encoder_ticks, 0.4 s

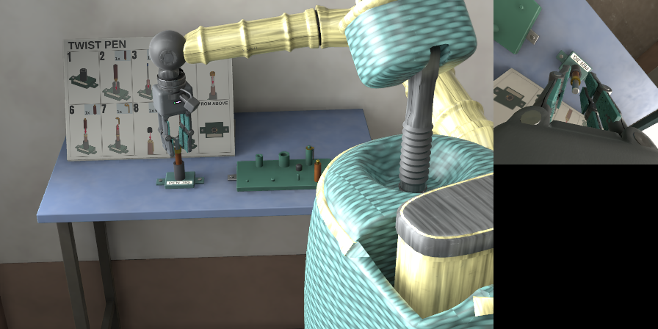R joints 108 11 78 83 109 84 -112, 762 157 108, -1 1 -100, -3 100 1, 29. Torso joints 483. Camera -835 635 1049, 79 -32 -52, -39 -92 -3
3271,2168,2936,2994,3285,3001,776,29,483

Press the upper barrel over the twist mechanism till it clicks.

3305,2186,2955,3005,3310,3031,779,29,483
